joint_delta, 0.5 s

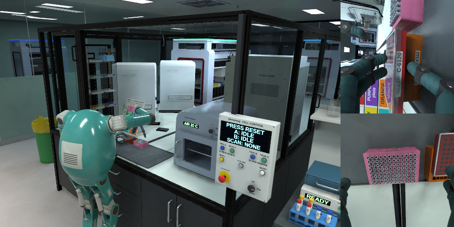R joints 83 38 -66 74 82 -89 -19, 543 -114 120, 2 1 -100, 33 94 2, 126, tips 0 -80 142, 12 79 144, -12 79 144. L joints 22 26 -31 99 38 -22 -3, 533 35 58, 73 -64 -24, -24 9 -97, 30, tips 0 24 145, 12 -23 147, -12 -23 146. Torso joints 486. Base. Camera -1442 -1201 938, 90 35 -26, 37 -93 1

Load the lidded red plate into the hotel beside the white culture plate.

R495514503508502497494500t500500500i500500500m500499500 L500499500500499499500499t500500500i500500500m500499501 B500500500
